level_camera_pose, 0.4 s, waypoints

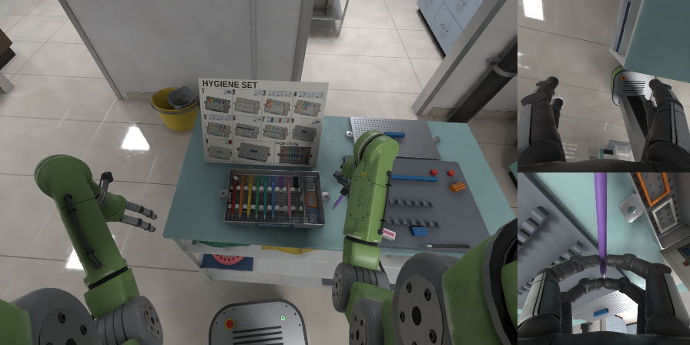R 301 697 404, 13 97 21, -77 -4 64, 4, tips 18 -11 131, 18 10 130, -18 6 129, -18 -5 129. L -367 648 245, 0 100 0, 100 0 10, 126, tips 18 74 147, 18 -74 147, -18 -74 147, -18 74 147. Base. Head -6 57. Camera 1635, 0 84 54, 100 0 0
R575674351513597521423496564004t500500500i500500500m500500500r500500500 L408662311500600500600500510126t500500500i500500500m500500500r500500500 B500500500 E500500

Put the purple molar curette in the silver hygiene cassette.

R533674354504597524402499520000t500507496i500490494m500492496r500508495
